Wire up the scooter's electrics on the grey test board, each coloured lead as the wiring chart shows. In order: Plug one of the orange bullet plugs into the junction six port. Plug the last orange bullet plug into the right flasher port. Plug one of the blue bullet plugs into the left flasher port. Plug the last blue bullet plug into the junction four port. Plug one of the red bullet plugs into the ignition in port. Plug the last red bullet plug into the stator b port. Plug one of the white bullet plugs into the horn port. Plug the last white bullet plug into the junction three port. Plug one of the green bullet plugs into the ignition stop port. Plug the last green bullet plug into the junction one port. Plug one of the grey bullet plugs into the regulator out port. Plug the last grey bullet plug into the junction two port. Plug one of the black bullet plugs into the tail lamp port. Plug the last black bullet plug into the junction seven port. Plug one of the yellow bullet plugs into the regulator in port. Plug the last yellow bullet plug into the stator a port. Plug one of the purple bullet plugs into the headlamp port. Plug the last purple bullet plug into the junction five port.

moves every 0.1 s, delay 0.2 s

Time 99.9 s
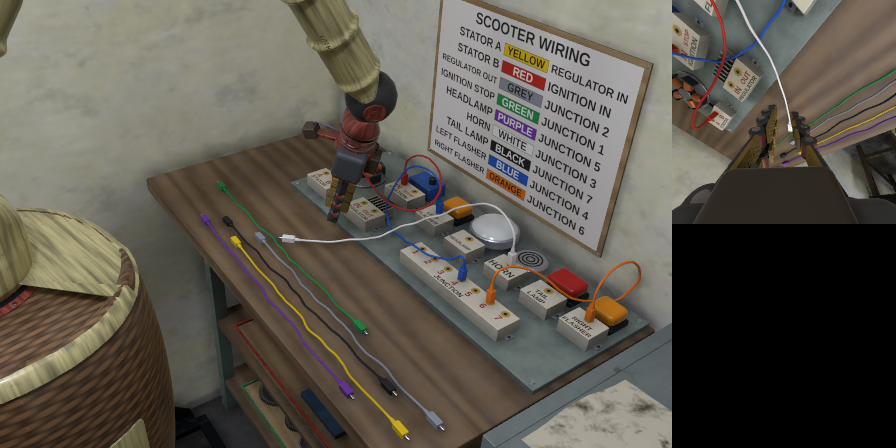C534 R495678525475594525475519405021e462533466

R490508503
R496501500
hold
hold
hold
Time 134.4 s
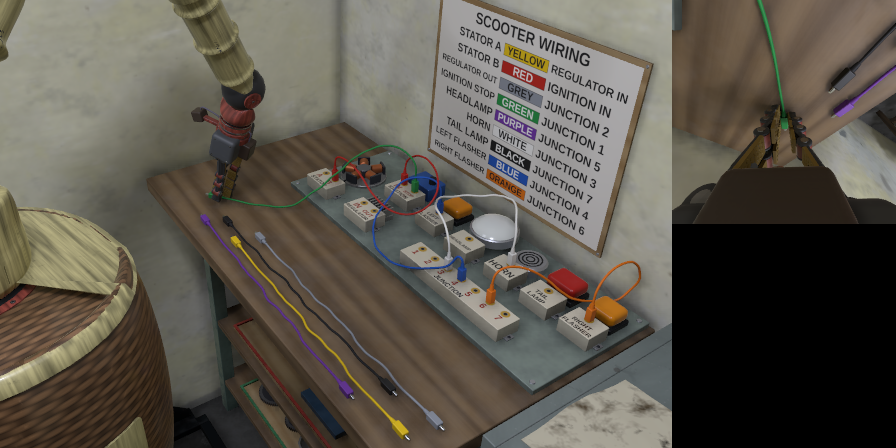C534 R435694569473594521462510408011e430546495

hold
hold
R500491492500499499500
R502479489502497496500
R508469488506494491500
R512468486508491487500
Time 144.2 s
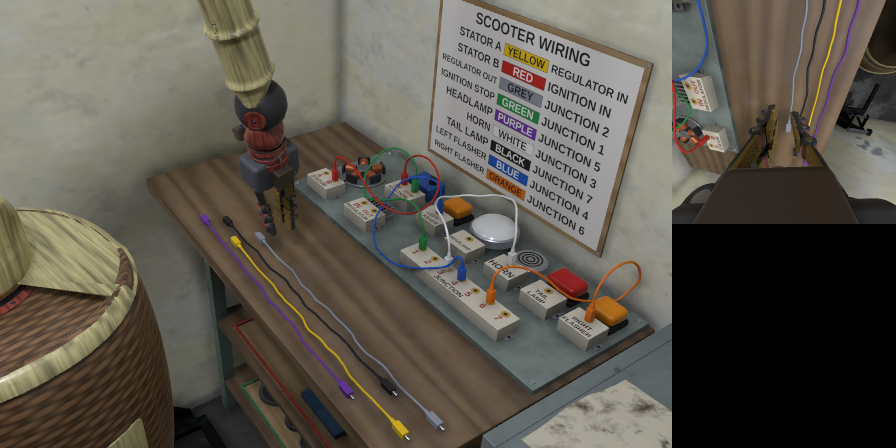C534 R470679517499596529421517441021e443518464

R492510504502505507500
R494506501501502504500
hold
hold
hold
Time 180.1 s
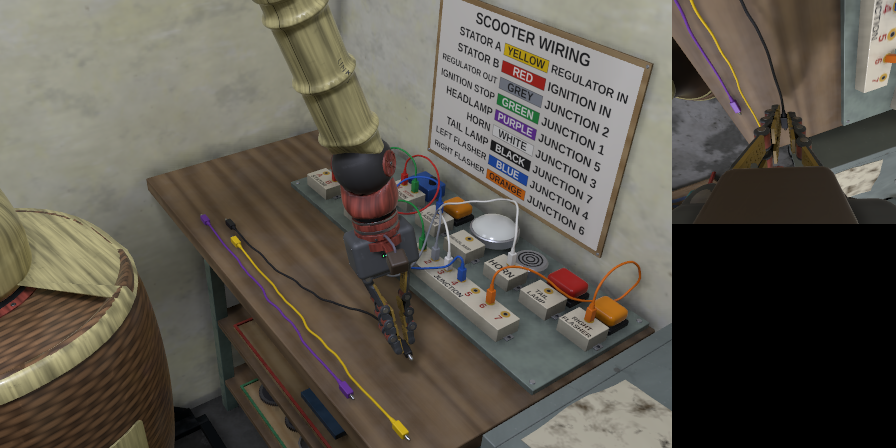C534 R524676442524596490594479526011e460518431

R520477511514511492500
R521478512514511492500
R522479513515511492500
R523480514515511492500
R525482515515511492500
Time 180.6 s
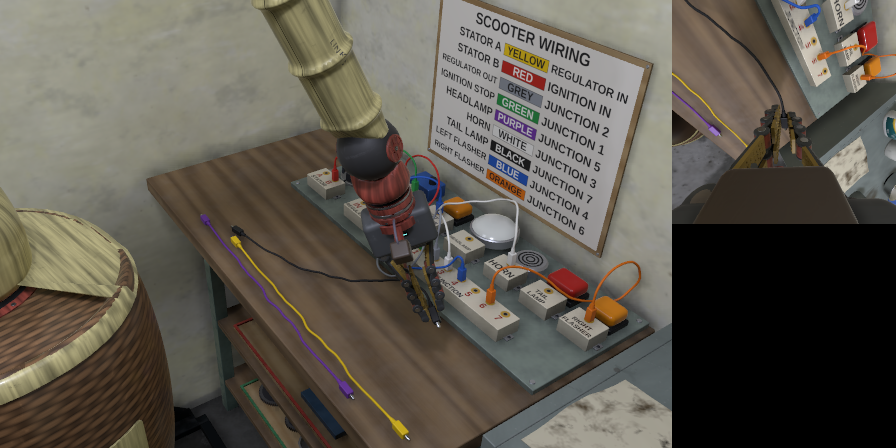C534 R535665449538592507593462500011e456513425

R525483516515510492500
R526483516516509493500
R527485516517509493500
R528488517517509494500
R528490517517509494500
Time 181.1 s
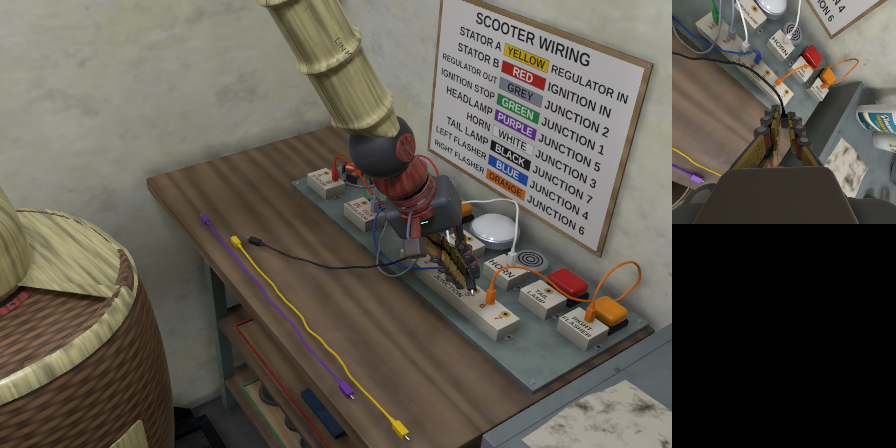C534 R549657457552582523585455471011e458513424

R528491517517508494500
R527493517517508494500
R527496517518508495500
R527498517518507496500
R525502516519506496500
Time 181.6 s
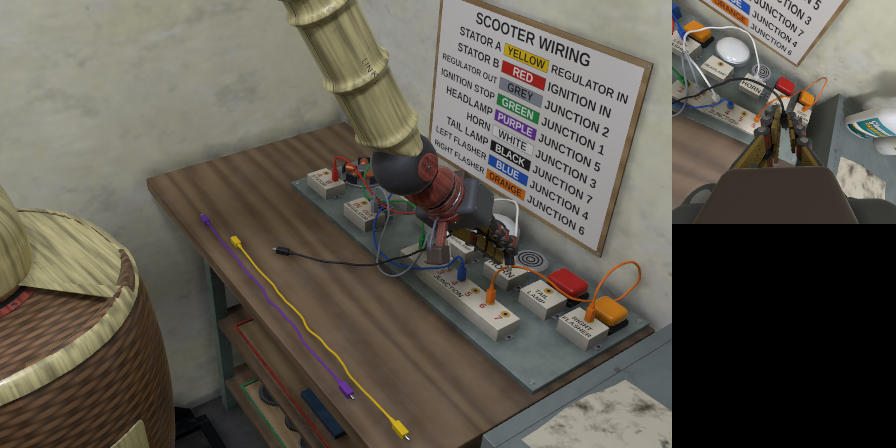C534 R565654466563568537574461446011e466519424

R524505515519506496500
R522509514519506497500
R521512514519506497500
R519516512519505498500
R516520511519504498500
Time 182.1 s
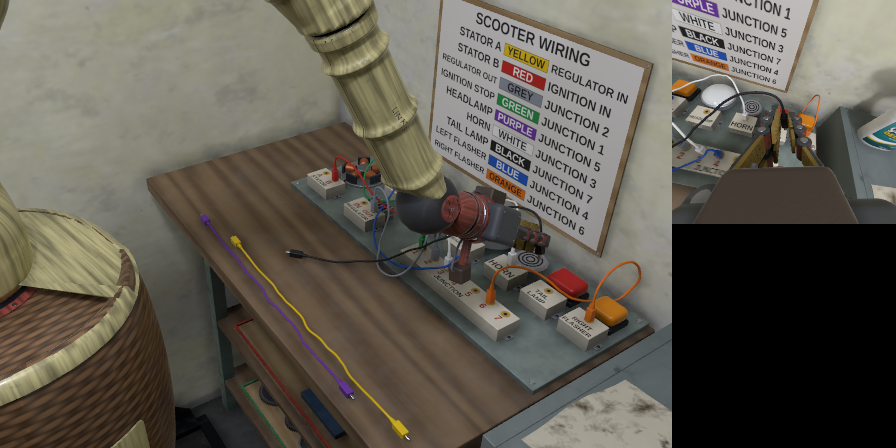C534 R578657474571550550566478428011e476534425

R513524509520503499500
R510528507519503499500
R506527504513502499500
R503523503507501500500
R500512501
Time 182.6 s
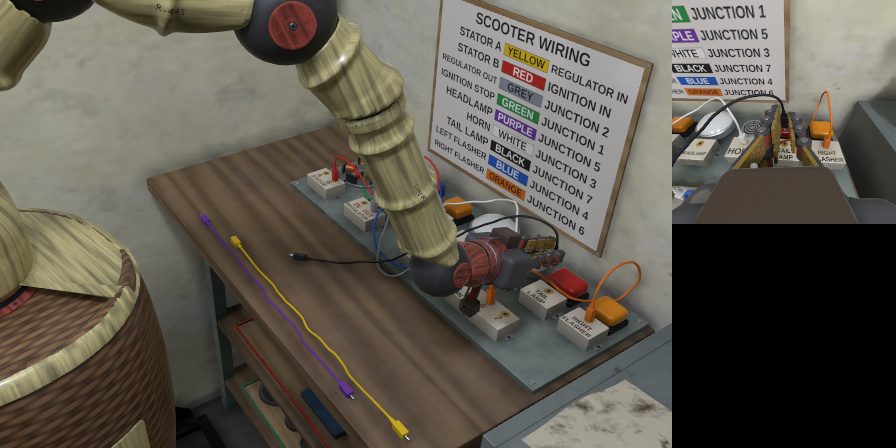C534 R586670478575531558561502421010e484557426

hold
hold
R498499500
hold
hold
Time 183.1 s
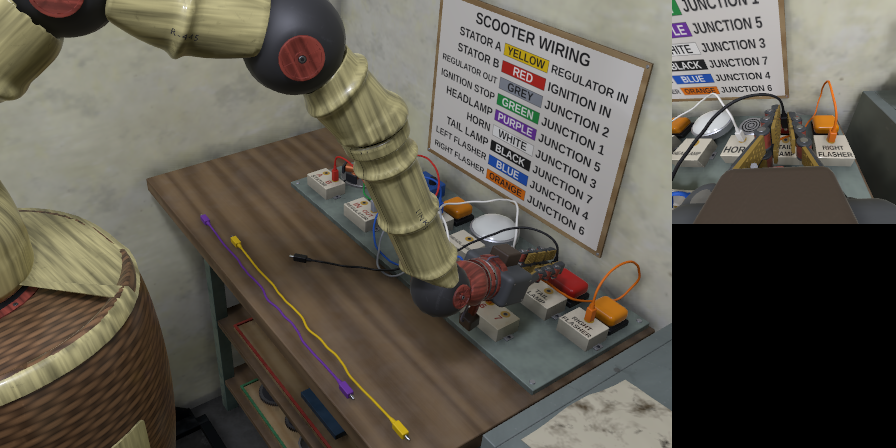C534 R586674478575530559561504421011e485561426

hold
R496498505501500500500
R493500509
R494505508501500500500
R496510504
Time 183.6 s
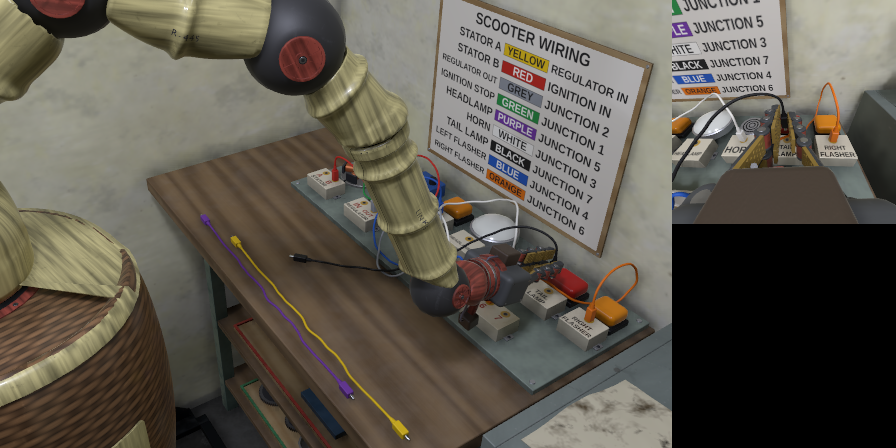C534 R585674480575530559561504421011e485561427

R499511501
R500509498
R500506495
R501501493
R502499494
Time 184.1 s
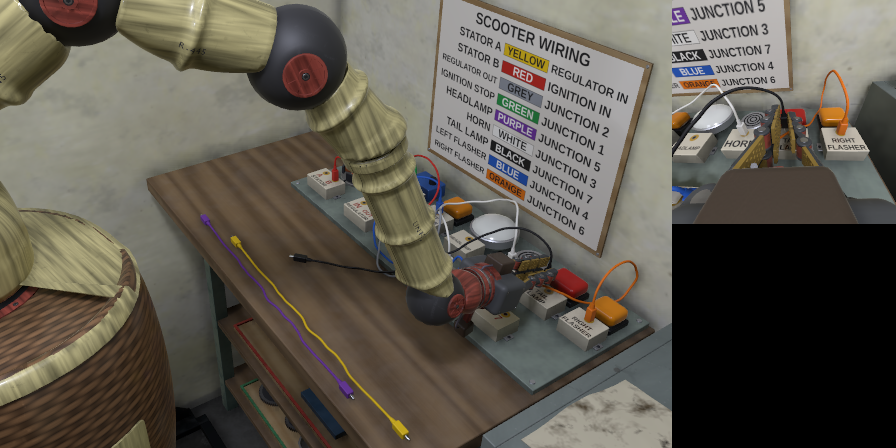C534 R585680480575530559561505421010e486567427

R501499496
R499501498
R499503500500500500500
R498506500
R498509499
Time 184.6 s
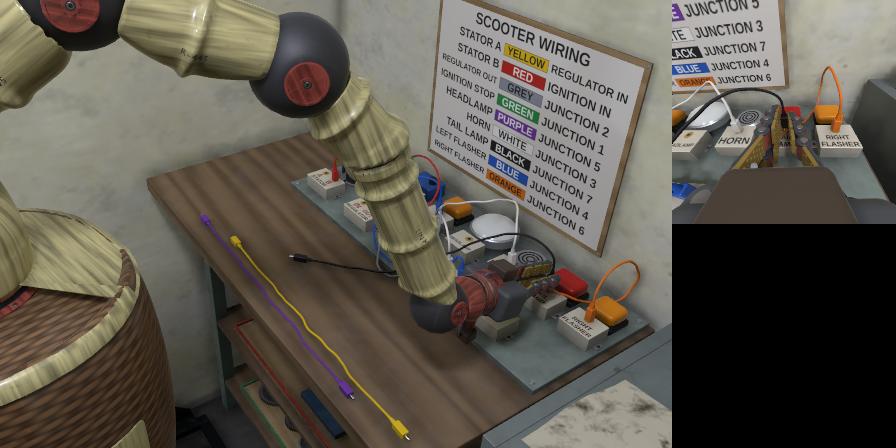C534 R586681478575530559561505421010e487568426

R497513499
R497515499
R497514499
R497509499
R497503500
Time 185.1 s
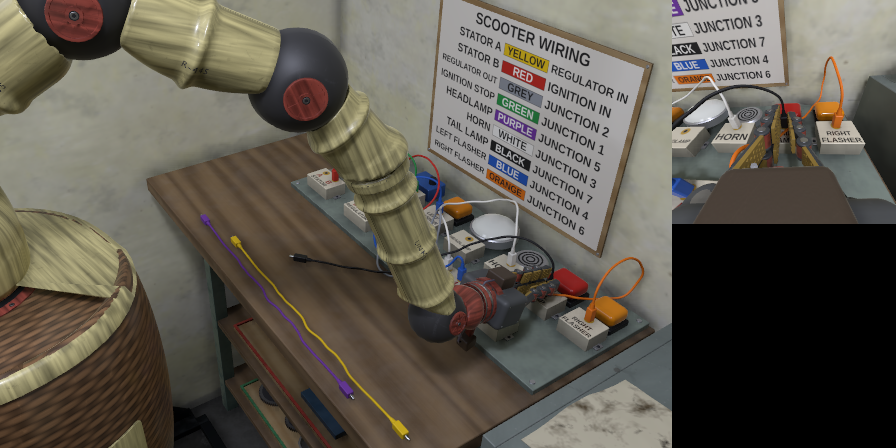C534 R586683478575527560561505421011e487572426

R498497500
R498496500
hold
hold
hold
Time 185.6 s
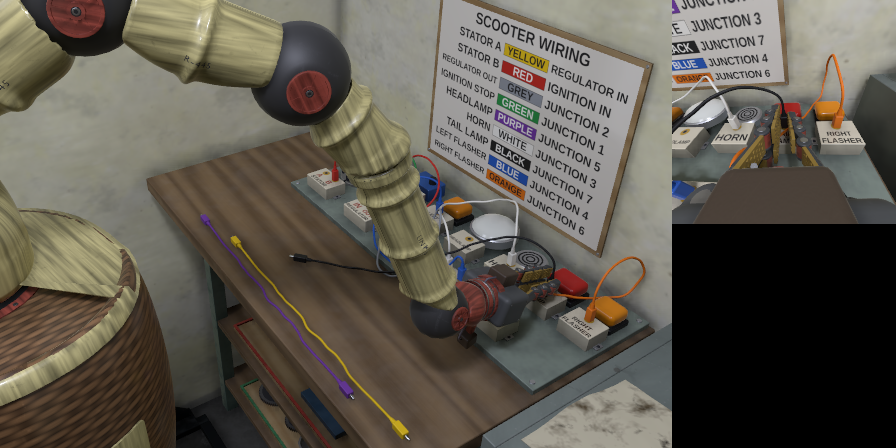C534 R586683478575530559561505421010e487570426

R497498500
R497500500500500500510
hold
hold
hold
R498500500
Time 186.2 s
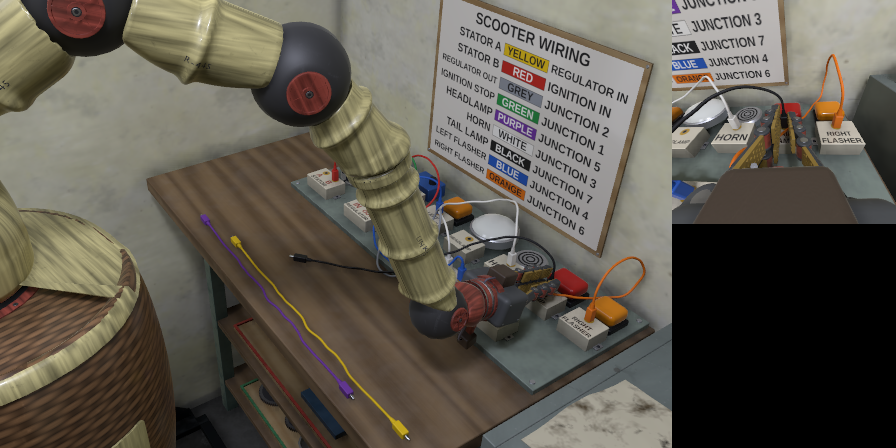C534 R586683478575530559561505421012e487570426

hold
R498496499
R489486494499500503500
R480474489499501507500
R477466490498502513500
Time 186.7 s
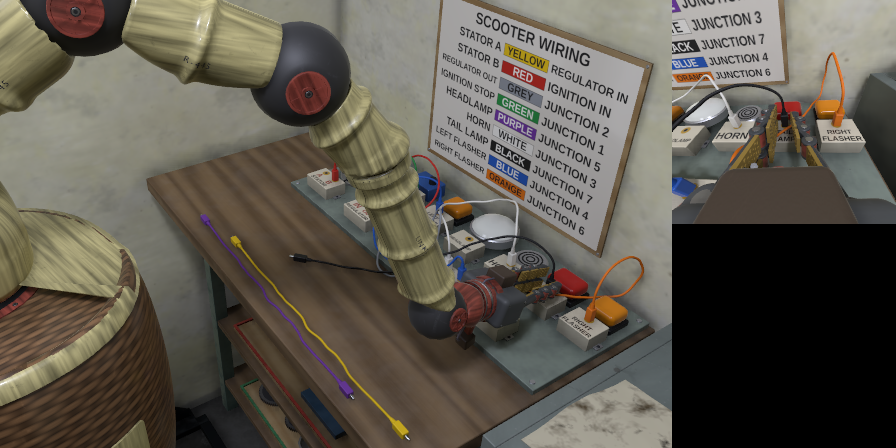C534 R585683478574532559561506421021e486567425

R477467495498503517500
R479466499498504519500
R477468501498505520500
R475468504498507520500
R472469506497509519500
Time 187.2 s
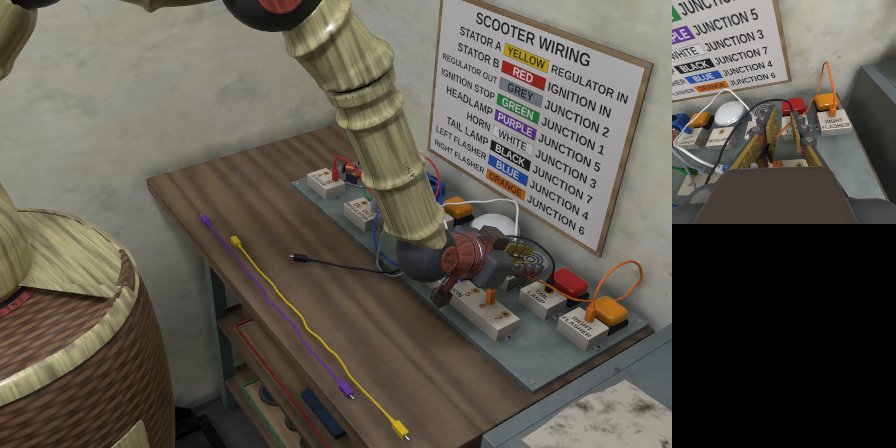C534 R573666475566553554552520417021e479538425

R468471509497510518500
R464474511496511517500
R460480514495512516500
R456485518494513516500
R452492522492512515500
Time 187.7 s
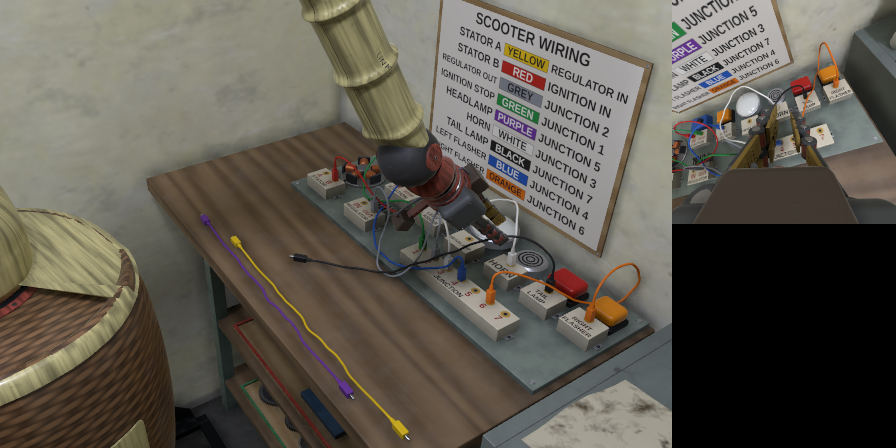C534 R557654479555574539528527408021e466514432

R449499524491511515500
R446507526491510515500
R447512526491508515500
R449518526491507516500
R452523526492506518500
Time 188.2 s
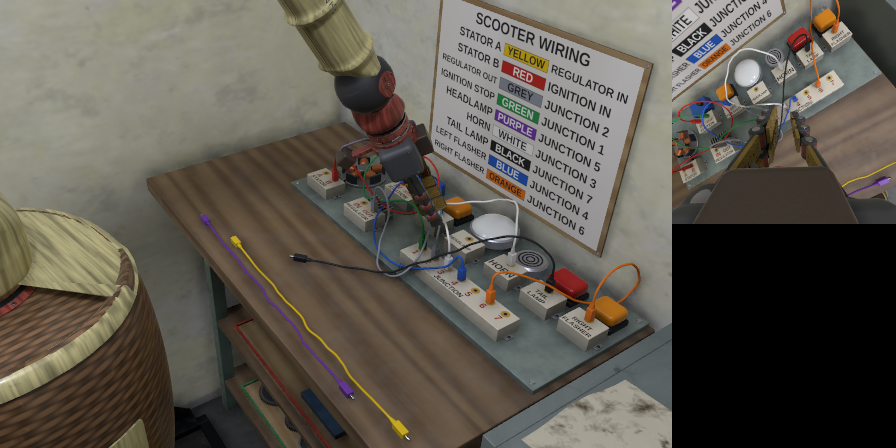C534 R531655491539591518504517402021e449512442

R456526524494506519500
R459527521497506520500
R464526518500506520500
R468525515502507520500
R473523513504508519500
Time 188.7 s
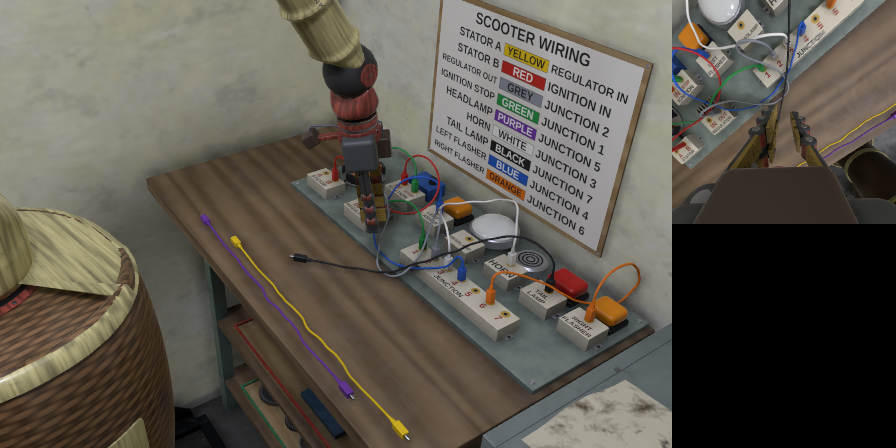C534 R510668503508599506489507401021e453518455

R476523511506508519500
R480521509507509518500
R482520507507509517500
R485517506505506513500
R487514505503503508500
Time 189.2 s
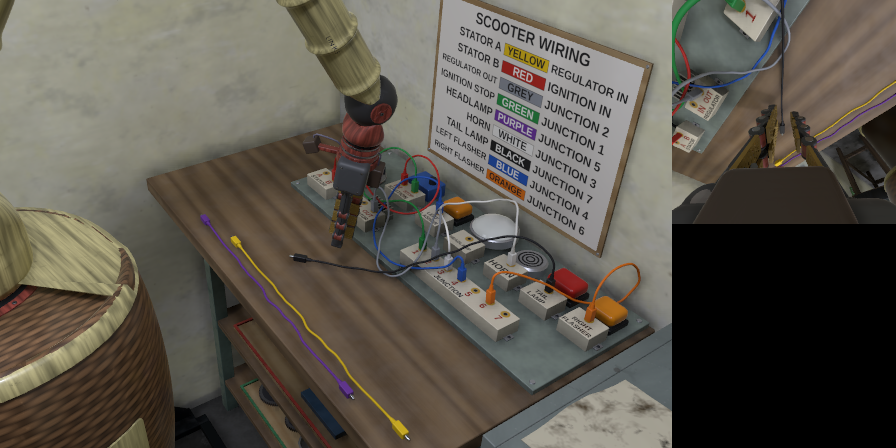C534 R498680508478597514472508404021e462531458

R492507503502502504500
hold
hold
R500499499
R497501500
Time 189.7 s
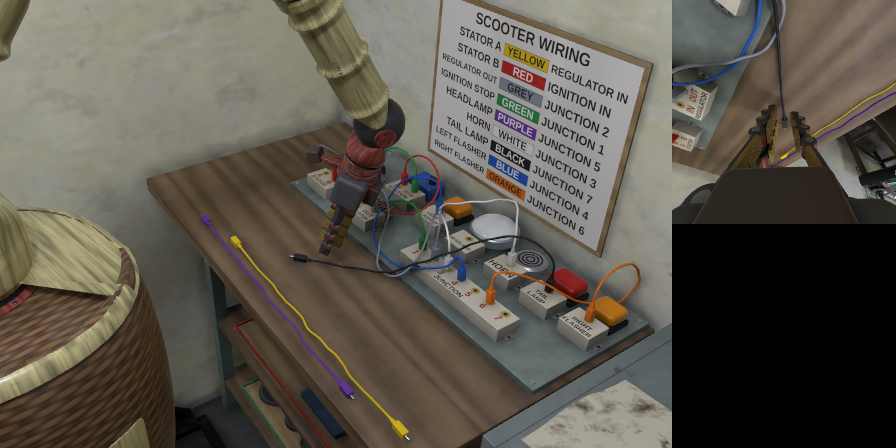C534 R495684510471594518468508406021e464535459

R484510506500499500500
R471518511500498500500
R471521511
R483516507
R493512503
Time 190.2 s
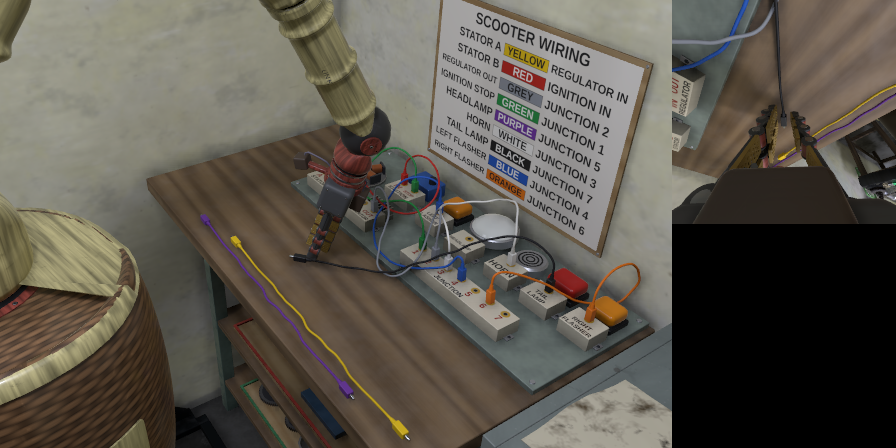C534 R486691513471594517470508405021e462539463

R498508500
R500503499
hold
R500502498500500500479
hold
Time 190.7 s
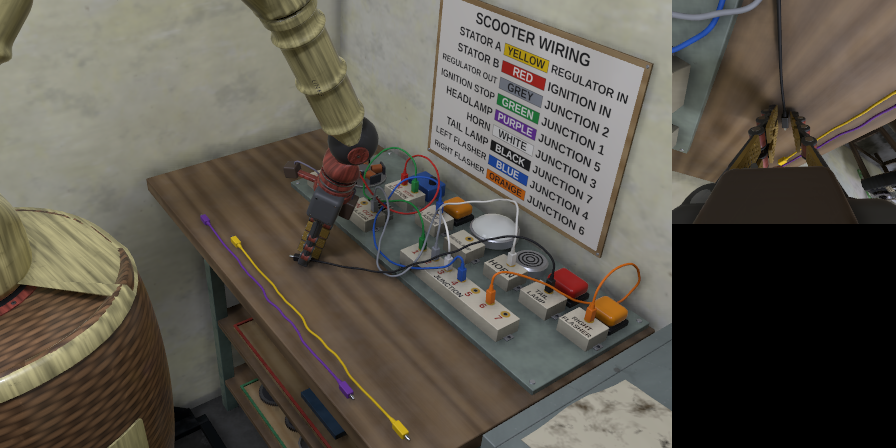C534 R485694515471594518470509405021e462542464

hold
hold
hold
hold
hold
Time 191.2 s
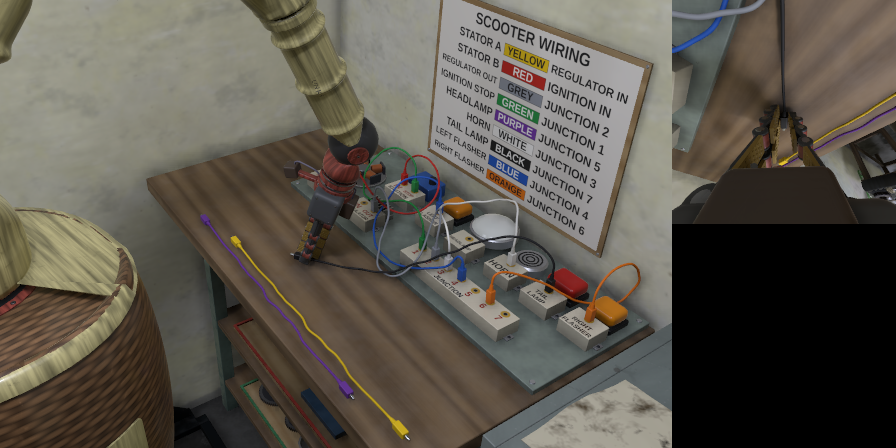C534 R485694515471594518470509405011e462542464

hold
hold
hold
R499491494501500498500
R501479491502498495500
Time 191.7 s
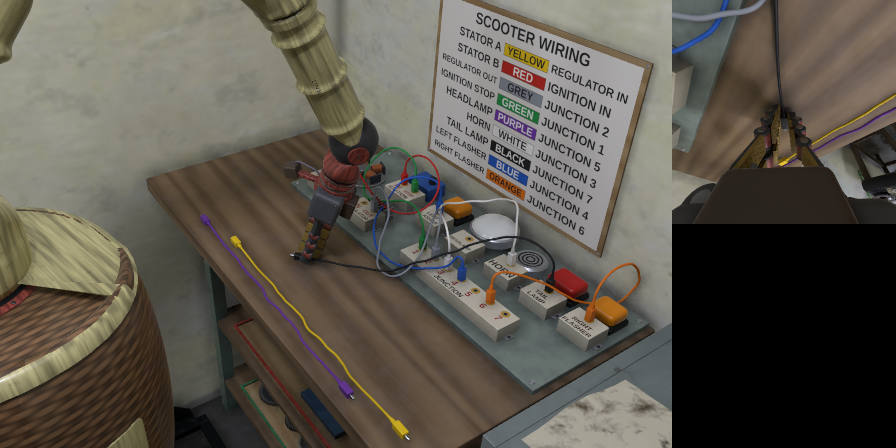C534 R485694515471594518470509405011e462542464

R506469490504496489500
R508468487505493486500
R511471486504492484500
R514474485503491483500
R518477484501491482500
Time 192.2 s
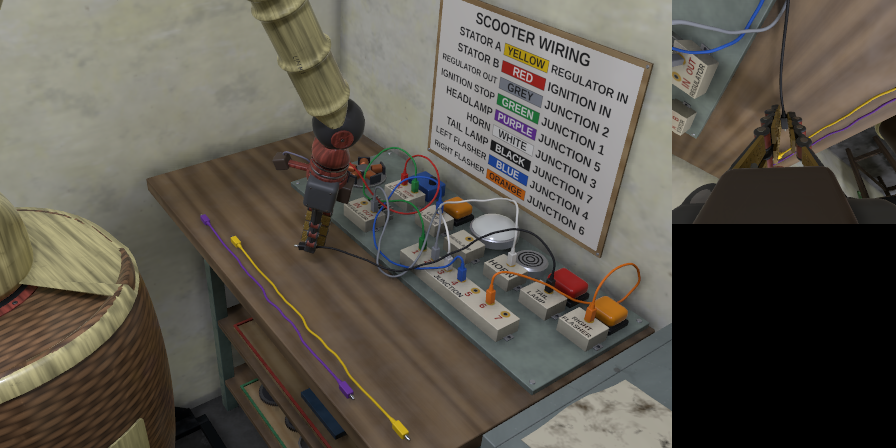C534 R488682509488596523481521404010e454527457

R520479483500491482500
R522480482499492482500
R523482481498492483500
R520487483497494486500
R516490487497496490500
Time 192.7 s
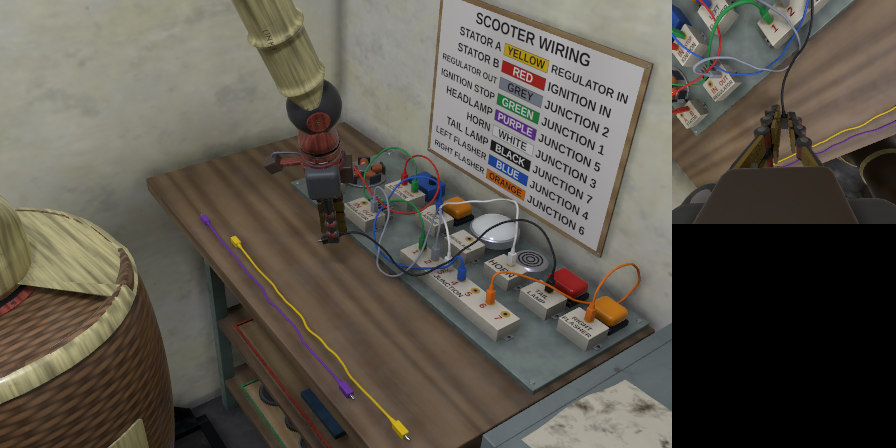C534 R499672501515596524503524403010e447516449

R513493490498497492500
R513493491498497492500
R515493488498497490500
R524490481498496486500
R532490473496495483500
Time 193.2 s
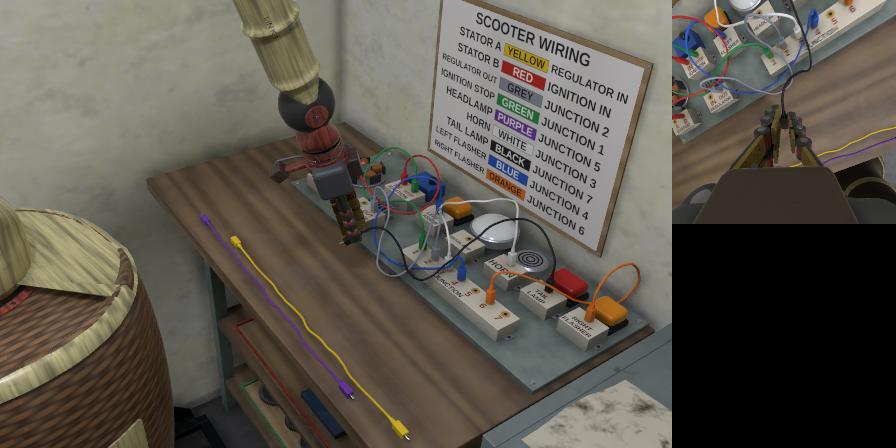C534 R507668496529593522513519403010e451509451

R538489470496495481500
R540490469497496481500
R543492469498496480500
R545495469499496480500
R547499470500496480500
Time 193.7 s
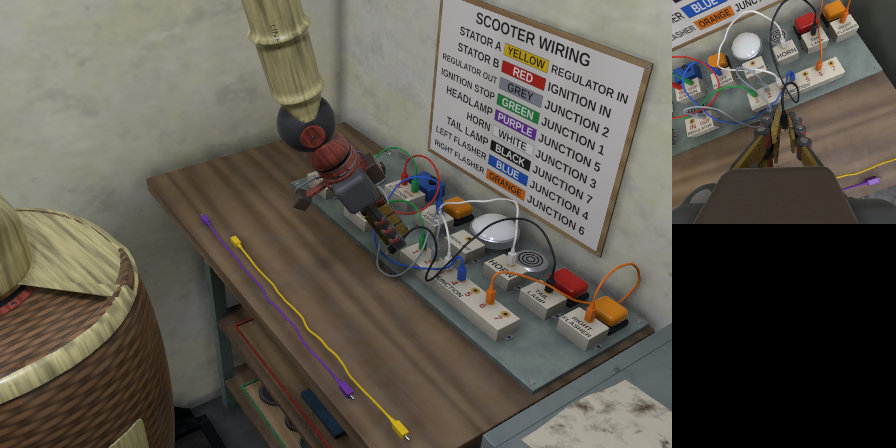C534 R527663481555581522526508404010e458509447

R547501471502495480500
R545504473505494481500
R540507476507493482500
R535509481507492483500
R530511486507491483500
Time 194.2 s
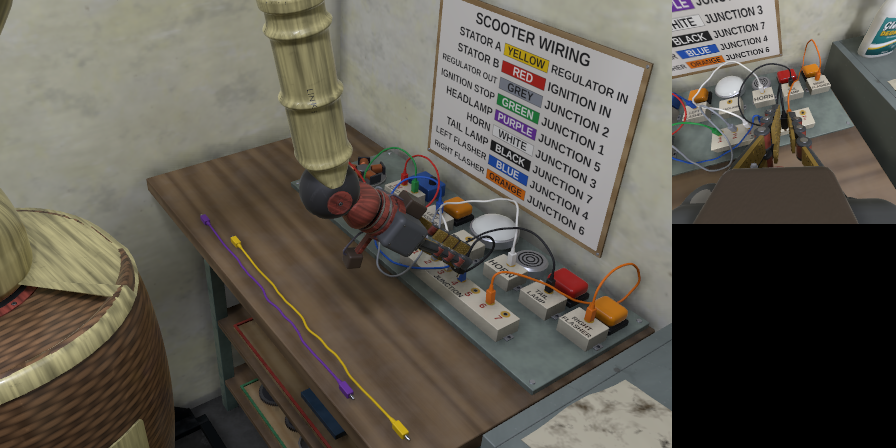C534 R550665468575557532537503407010e473524436

R525513490508490484500
R519514494508490486500
R513514497505492490500
R508511499503496493500
hold
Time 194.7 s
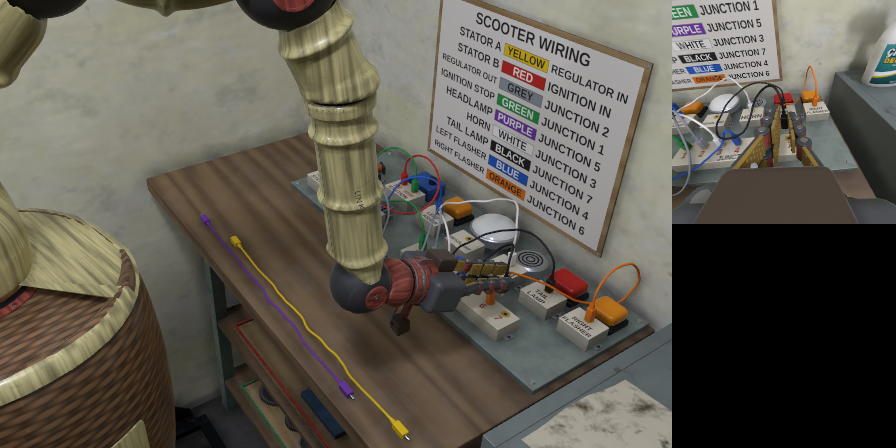C534 R563672464580533550552503415010e485547424

hold
R499497500
hold
R500502500
R500510499501499501500
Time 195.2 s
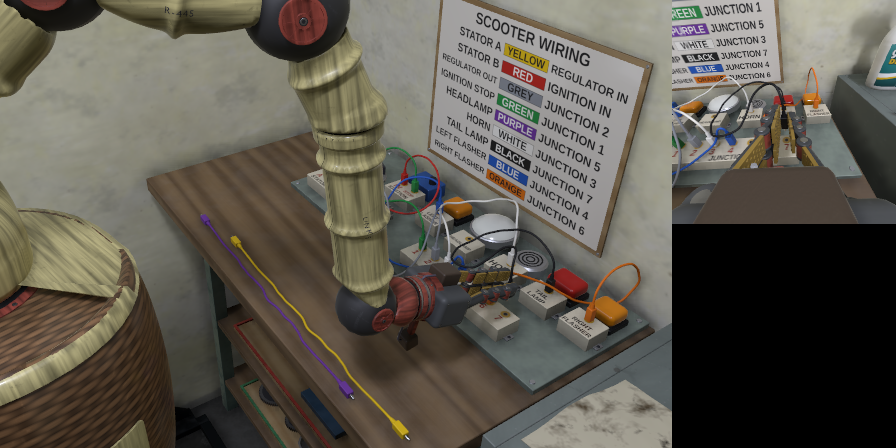C534 R564673464580530551553502415010e486551423

R499515499
R498514499
R498509500
R498506501
R498505500
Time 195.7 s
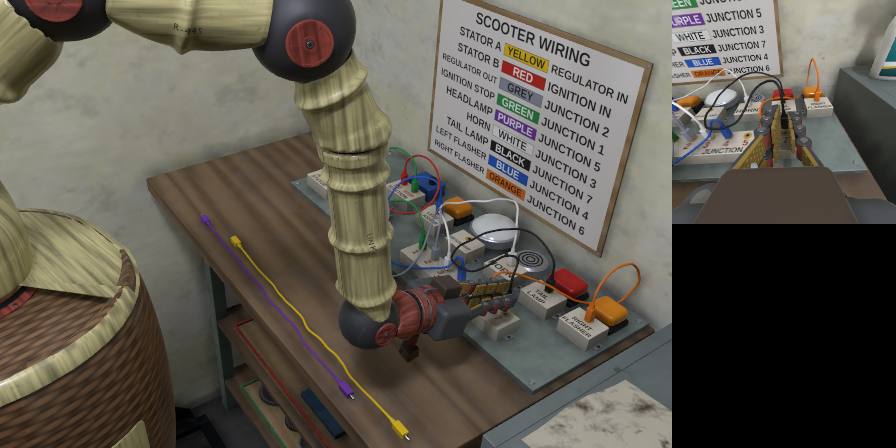C534 R564680463580530552554504416010e488557423

R498506500
R498509499
R497511499
R497512499
hold
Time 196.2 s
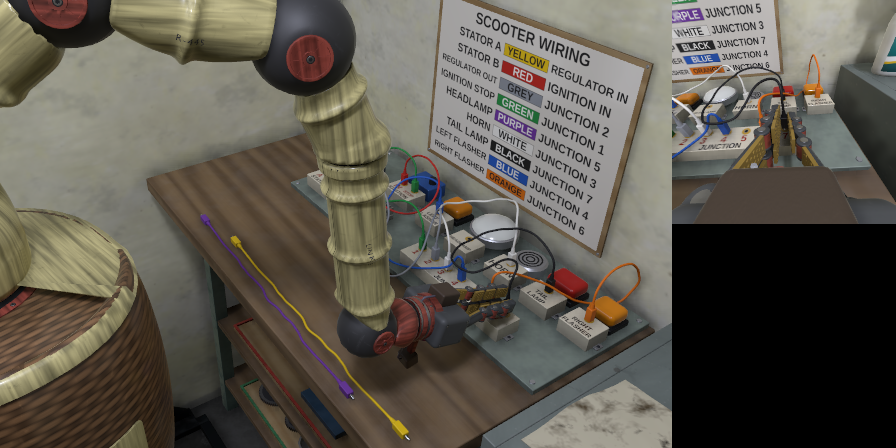C534 R564682463580528553554504416010e489561423

R497505500
R498499500
R499496500
R498495500
hold
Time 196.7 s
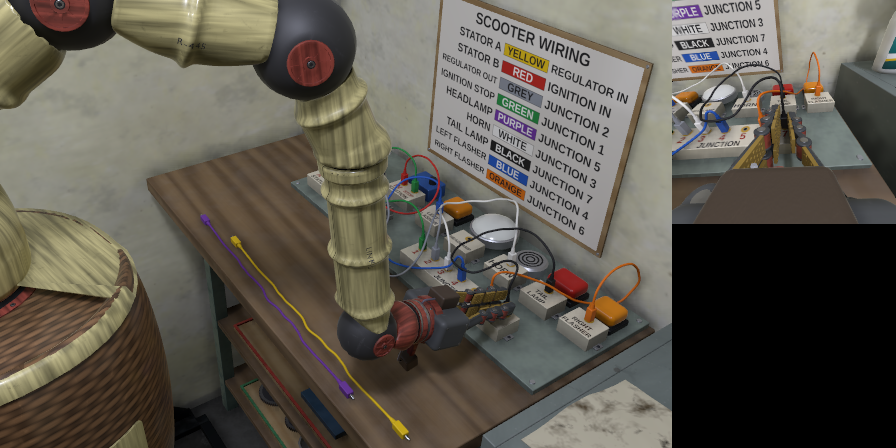C534 R564683464580530552554504416010e489560423

hold
R498499500
R498501500500500500510
Re512504502
Re512503502
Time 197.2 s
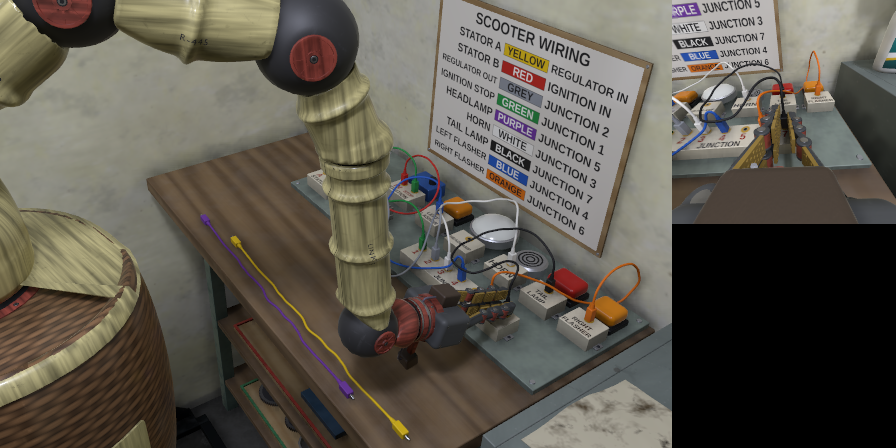C534 R564683464580530552554504416010e489560423

R499501500
Re508502500
hold
R496498499
R484491493500500503500
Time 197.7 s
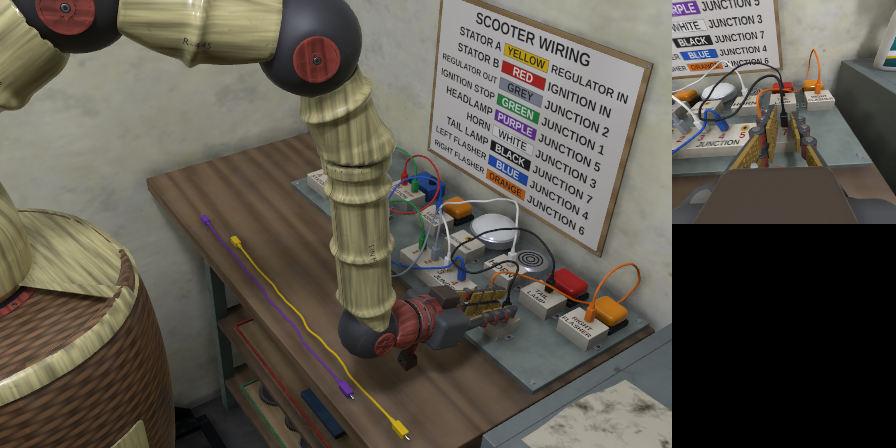C534 R564684463579531552554504416021e490560423

R471483487499502506500
R469478487497507509500
R471481493496511512500
R474482499496513513500
R473482501496514514500
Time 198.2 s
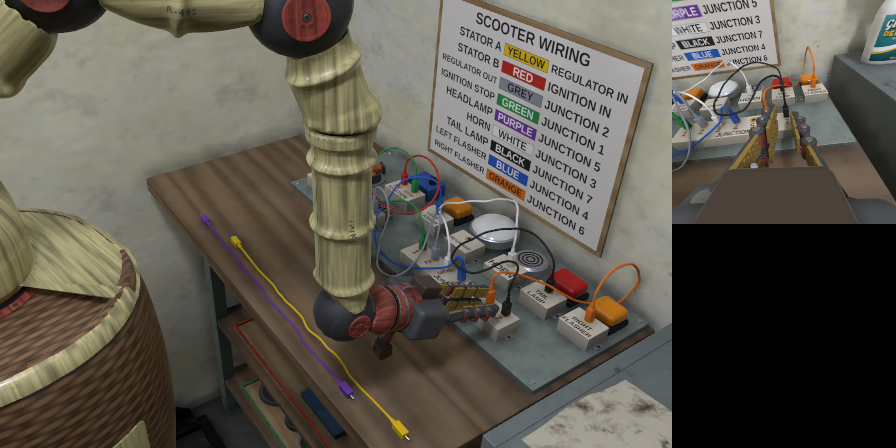C534 R553677459579542545546507412021e485545425

R471481504496515514500
R468480506498515514500
R463482509499515514500
R460483512500515514500
R458485517502515514500
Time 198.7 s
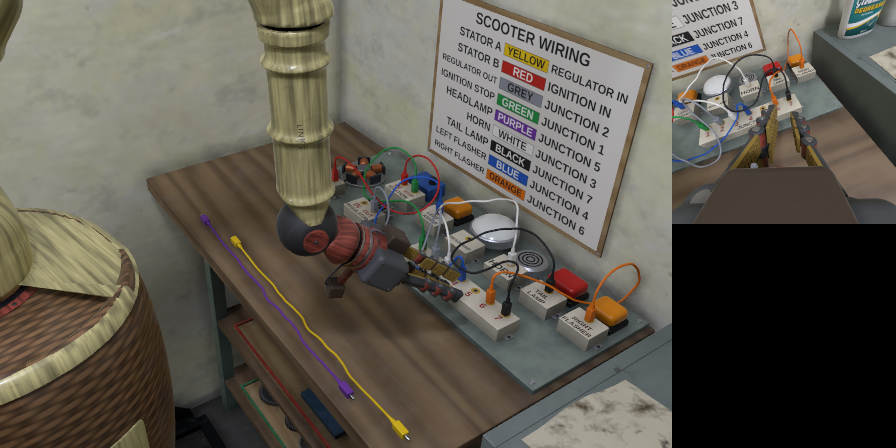C534 R537669461574563523520511403021e471522438

R457488521503515515500
R455492523504514515500
R455494526506513515500
R455497526507513515500
R456499528507513515500
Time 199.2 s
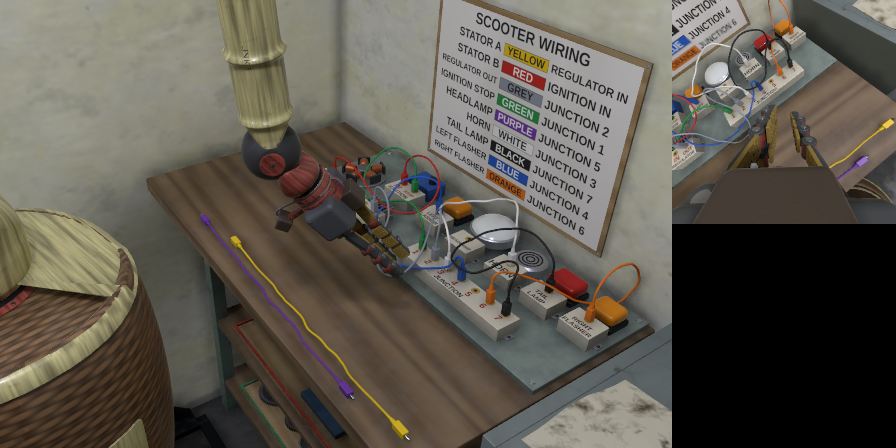C534 R515664471560579510492519402021e454508450

R456503528507512515500
R457505529508512515500
R459507528508512515500
R461507529509511515500
R462509528509511516500
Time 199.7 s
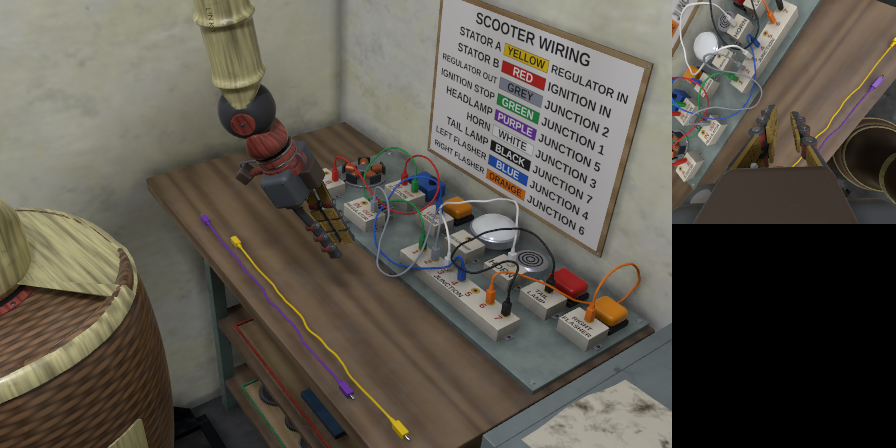C534 R493666485541591510465525410021e445503458

R463510527508512516500
R465511526508512516500
R467512525508512515500
R469513523508512515500
R470512523508512515500
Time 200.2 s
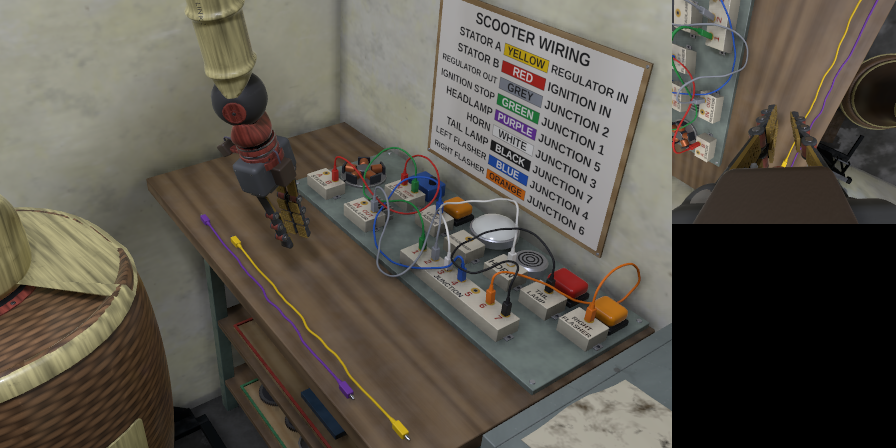C534 R475672499519597516440524423021e441507462

R472512521508512516500
R474513520508512515500
R477513518508513515500
R479513516507513514500
R483511514506509511500
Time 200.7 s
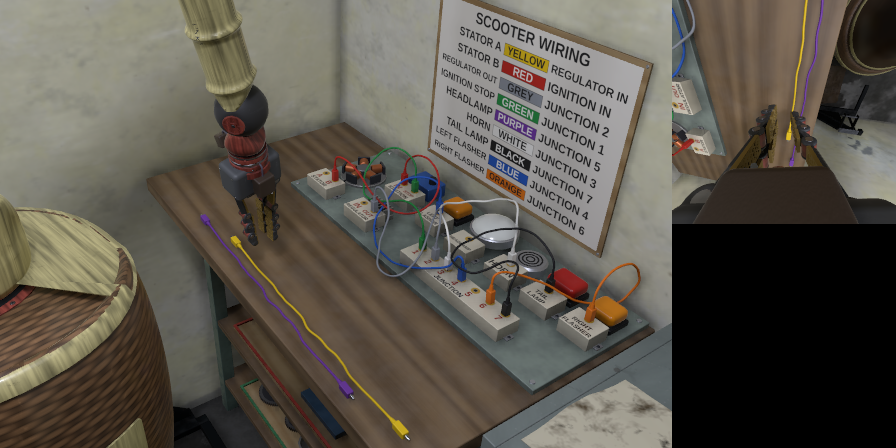C534 R461680510498597526420514441021e438516462

R486509511504504507500
R492505506
hold
R499498499
hold
